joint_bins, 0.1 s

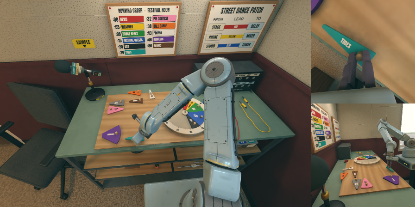R joints 18 53 61 135 79 -41 88, 425 223 53, 25 30 -92, 76 -65 0, 12. Torso joints 562. Camera 21 177 702, 71 -7 -71, -9 -100 0

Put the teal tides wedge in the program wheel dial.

134 121 133 129 138 130 126 2 128
